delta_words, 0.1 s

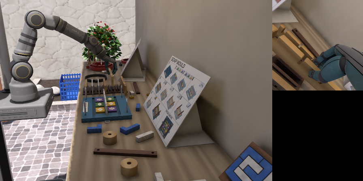R -153 369 1442, 0 100 0, 98 0 18, 8, tips 13 28 105, 18 49 105, 3 49 105. Base. Camera 490, 0 32 95, 100 0 0

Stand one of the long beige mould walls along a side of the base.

R right 11 down 1 near 58 tipaway 0 close 8t500509497i500495498m500496498
